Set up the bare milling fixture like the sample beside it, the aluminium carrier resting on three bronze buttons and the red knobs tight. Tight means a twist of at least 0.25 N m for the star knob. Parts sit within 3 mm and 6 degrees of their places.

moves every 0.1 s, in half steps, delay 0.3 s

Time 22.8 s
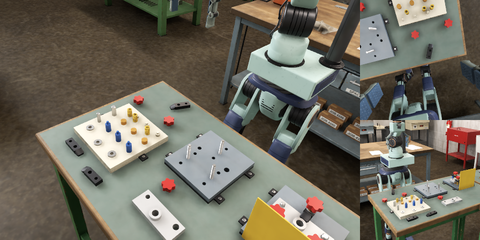C540 R518578458500600500433500574138e601498482

hold
B505499500
B518498500
B534497500
B545496499
B548496499
B543496500
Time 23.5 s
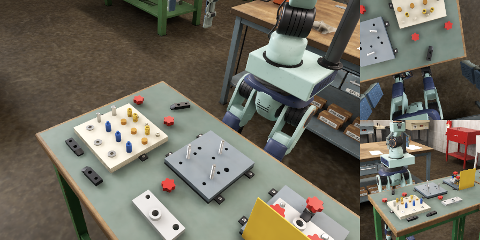C540 R514578456500600500433500574138e599498480

B529497500
B512498500
hold
hold
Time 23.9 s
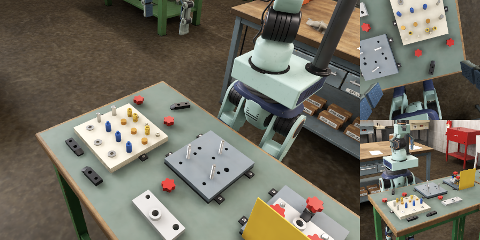C540 R498579443500600501433500574138e583498468

hold
hold
hold
hold
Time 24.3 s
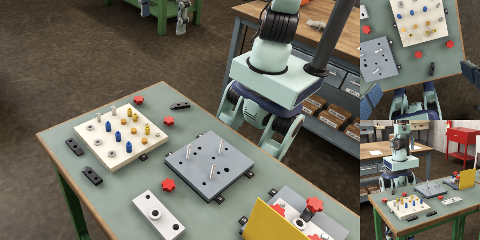C540 R497578443500600500433500574138e581498467

R496510498500500500460
R490522493500500500460
R483542485500500500460
R477560479500500500460
R469578473500500500460
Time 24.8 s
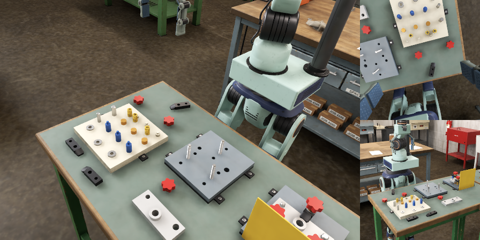C540 R496580443500600500433500574131e580498465

R463590470499500502460
R463596468499500502460
R463598468501500503471
R463598470
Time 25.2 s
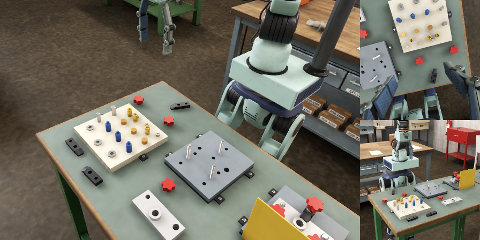C540 R492592439501600500433500574083e575501455

R465600471499502502500e451546442
R469602473
R474602476
R481594484
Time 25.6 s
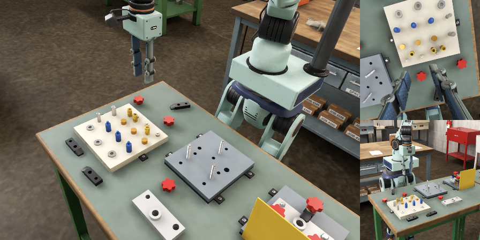C540 R483616431500600501433499574040e561512437

R488584489
R493568492
R497554496
R501536498
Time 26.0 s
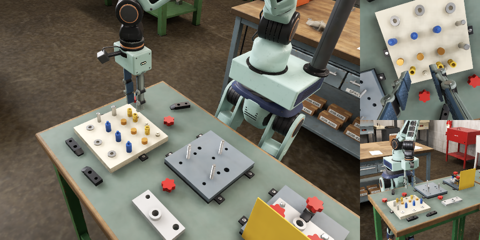C540 R478636427501600501434500575040e553520431

R500522500e494512490
R500510500
hold
hold
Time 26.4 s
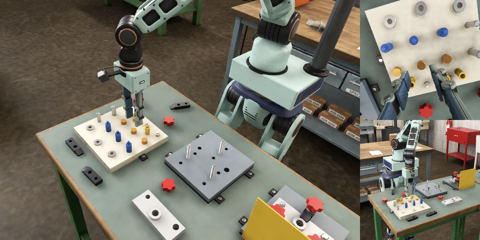C540 R477648427500600501434499575040e548525428

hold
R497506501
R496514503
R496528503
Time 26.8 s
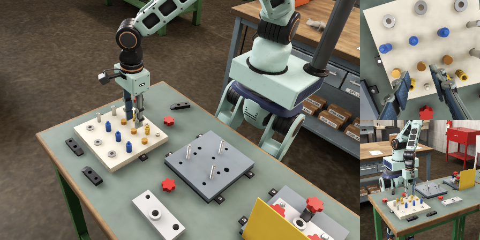C540 R477649427500600501434499575040e548526427

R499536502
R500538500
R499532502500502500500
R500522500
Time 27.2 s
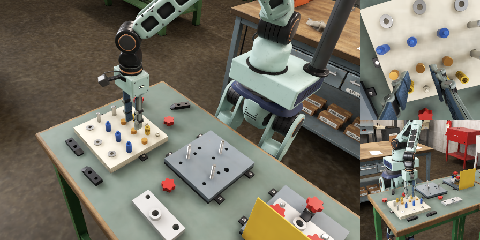C540 R476653427500600501434499575040e546528427

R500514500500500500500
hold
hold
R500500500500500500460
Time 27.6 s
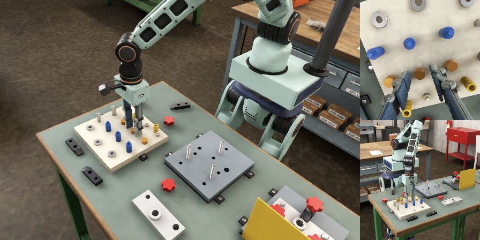C540 R476659427500600501434500575040e543531426

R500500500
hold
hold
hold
